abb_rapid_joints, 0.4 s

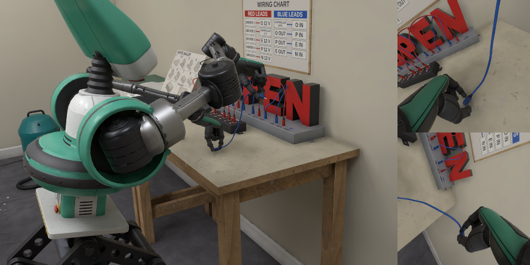R joints 119 -9 -87 59 54 -96 35, 613 81 257, 16 -54 -83, 96 27 1, 0, tips 16 37 124, 16 59 125, 7 45 63, -10 43 56, -22 42 51. L joints 118 73 -120 113 56 -50 73, 555 297 22, 3 -16 -99, -97 -25 1, 11, tips 15 -28 124, 15 -65 126, 7 -44 74, -10 -41 66, -21 -39 59. Torso joints 176. Base. Camera -147 -1044 578, 41 86 -31, 89 -44 -6
T_ROB_R: MoveAbsJ [118.6,-8.8,-86.8,58.8,54.4,-95.5,35.2], vmax, fine, tool0;
T_ROB_R: g_MoveTo 0.1;
T_ROB_R: Set_thumb [15.9,36.6,123.8];
T_ROB_R: Set_index [15.9,58.6,124.8];
T_ROB_R: Set_middle [6.9,44.9,62.7];
T_ROB_R: Set_ring [-10.4,42.6,56.1];
T_ROB_R: Set_little [-21.7,41.7,51.2];
T_ROB_L: MoveAbsJ [118.0,72.7,-120.2,113.2,56.0,-49.7,73.2], vmax, fine, tool0;
T_ROB_L: g_MoveTo 11.4;
T_ROB_L: Set_thumb [15.0,-28.1,124.1];
T_ROB_L: Set_index [15.3,-65.1,125.7];
T_ROB_L: Set_middle [6.7,-43.7,74.3];
T_ROB_L: Set_ring [-9.6,-40.7,65.6];
T_ROB_L: Set_little [-21.4,-39.2,59.3];
Set_torso [176.1];
Set_base [0.0,0.0,0.0];

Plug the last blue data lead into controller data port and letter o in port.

T_ROB_R: g_MoveTo 0.0;
T_ROB_R: Set_thumb [18.0,48.7,119.8];
T_ROB_R: Set_index [17.6,47.7,120.6];
T_ROB_R: Set_middle [6.8,44.9,62.6];
T_ROB_R: Set_ring [-10.1,42.5,56.1];
T_ROB_R: Set_little [-21.0,40.8,52.0];
T_ROB_L: MoveAbsJ [118.2,62.7,-120.1,112.1,52.1,-65.5,75.4], vmax, fine, tool0;
T_ROB_L: Set_thumb [14.8,-28.0,124.1];
T_ROB_L: Set_index [16.0,-65.4,125.7];
T_ROB_L: Set_middle [6.6,-43.8,73.7];
T_ROB_L: Set_ring [-9.6,-40.7,65.4];
T_ROB_L: Set_little [-21.3,-39.0,59.3];
Set_base [-0.1,0.0,0.0];
